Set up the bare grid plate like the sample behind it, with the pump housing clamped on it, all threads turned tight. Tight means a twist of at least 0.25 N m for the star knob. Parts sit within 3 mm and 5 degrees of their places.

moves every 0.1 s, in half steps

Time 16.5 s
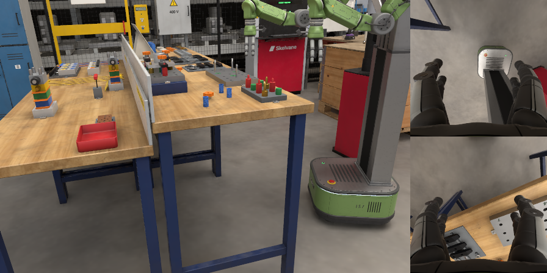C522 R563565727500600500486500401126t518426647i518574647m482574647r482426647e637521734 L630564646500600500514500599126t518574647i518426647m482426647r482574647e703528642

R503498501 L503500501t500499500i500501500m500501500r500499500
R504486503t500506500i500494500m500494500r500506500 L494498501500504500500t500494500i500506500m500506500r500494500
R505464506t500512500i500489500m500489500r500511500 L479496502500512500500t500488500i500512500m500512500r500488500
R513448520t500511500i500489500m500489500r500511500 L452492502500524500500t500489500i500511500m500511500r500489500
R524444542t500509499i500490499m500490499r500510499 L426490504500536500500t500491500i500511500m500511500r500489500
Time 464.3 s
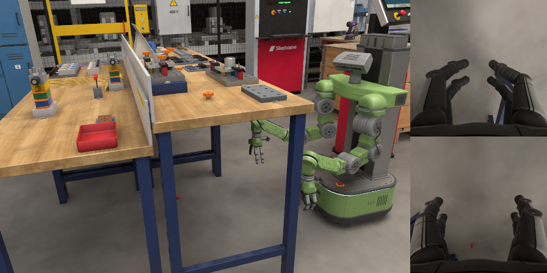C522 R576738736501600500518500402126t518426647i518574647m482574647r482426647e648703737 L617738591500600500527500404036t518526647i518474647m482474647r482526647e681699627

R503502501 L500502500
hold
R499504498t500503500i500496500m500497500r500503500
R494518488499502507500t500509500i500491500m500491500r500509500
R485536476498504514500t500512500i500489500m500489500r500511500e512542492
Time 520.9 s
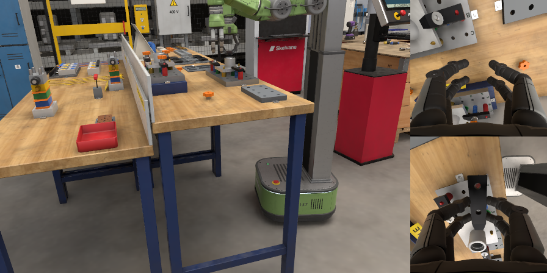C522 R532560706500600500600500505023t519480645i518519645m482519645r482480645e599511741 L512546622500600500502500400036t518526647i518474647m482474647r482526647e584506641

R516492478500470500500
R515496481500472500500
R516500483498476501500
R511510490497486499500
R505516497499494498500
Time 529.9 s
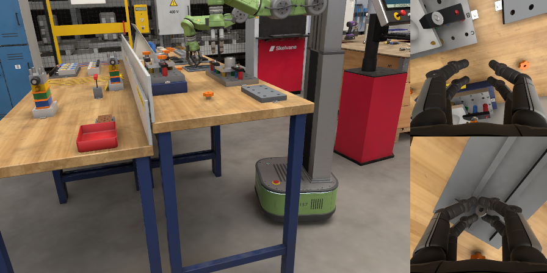C522 R480584763510598516578503437001t519491644i518507643m482512645r482492643e551512750 L512546622500600500502500400036t518526647i518474647m482474647r482526647e584506641

R500474500
R503478501t500502500i500497500m500495499r500503500
R504484500t500496502i500506503m500505503r500494503
R503488501i500506503
R502492499
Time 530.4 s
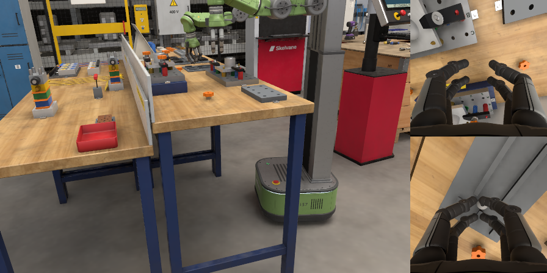C522 R480579763510598516578503437005t519489646i518510645m482511646r482490646e551511750 L512546622500600500502500400036t518526647i518474647m482474647r482526647e584506641

R503494501
hold
hold
hold
R502498499
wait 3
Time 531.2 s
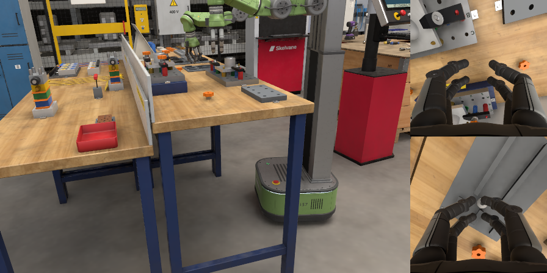C522 R480578763510598516578503437008t519488646i518512646m482512647r482488646e551510750 L512546622500600500502500400036t518526647i518474647m482474647r482526647e584506641

R505496502502492499500t500494500i500506500m500506500r500494500
R506494504504484498500t500489500i500511500m500511500r500489500
R507494505504480495500
R507494505504478495500m500506500
R507494505505478497500
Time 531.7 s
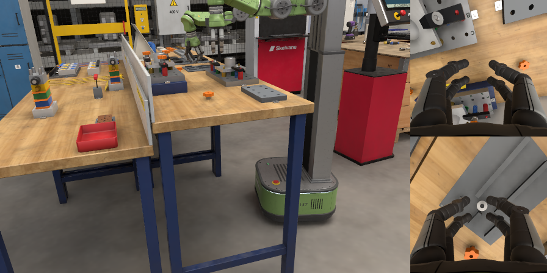C522 R481577764510597521587502450029t519477646i518522646m482523647r482477646e552510749 L512546622500600500502500400036t518526647i518474647m482474647r482526647e584506641

R507494505505478497500
R507494505504476495500
R509494504504476495500
R507494505505478497500
R507494505505478497500
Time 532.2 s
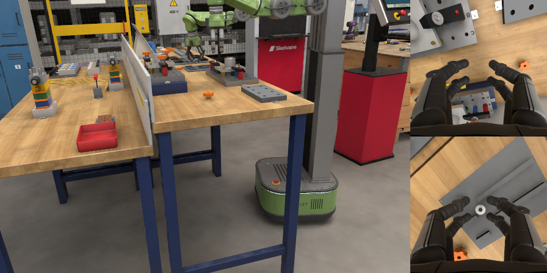C522 R482576765507596527595501470030t519477646i518523646m482523647r482477646e555511748 L512546622500600500502500400036t518526647i518474647m482474647r482526647e584506641

R507494505504480495500
R506496504504484495500
R504496503504490498500
R503498501
hold
hold
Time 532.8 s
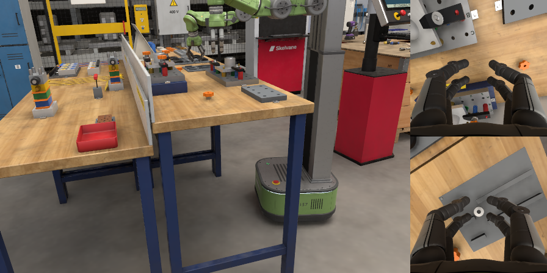C522 R483576766507595531598500480030t519477646i518523646m482523647r482477646e556511747 L512546622500600500502500400036t518526647i518474647m482474647r482526647e584506641

hold
Rt500493503i500507503m500507502r500493503
Rt500476505i500524505m500524504r500476505
R503498501t500461502i500540502m500540502r500460502
Rt500462498i500542497m500542497r500459497
Rt500473495r500471495
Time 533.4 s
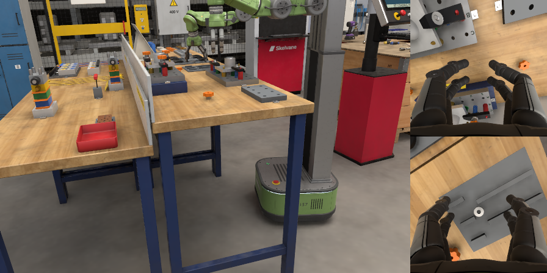C522 R483576766507595531598500480115t519435649i518566649m482565649r482435649e556511747 L512546622500600500502500400036t518526647i518474647m482474647r482526647e584506641

hold
hold
hold
Rm500501500
Rt500505500i500498500m500497500r500503500
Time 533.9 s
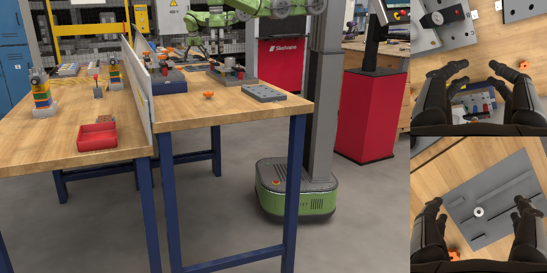C522 R483576766507595531598500480126t519426646i518573647m482574646r482426647e556511747 L512546622500600500502500400036t518526647i518474647m482474647r482526647e584506641

Rt500513500i500492500m500491500r500509500
Rt500512500i500489500m500488500r500512500
Rt500510500i500489500m500489500r500511500
Rt500506500i500490500m500489500r500511500
Rt500504500i500490500m500489500r500511500
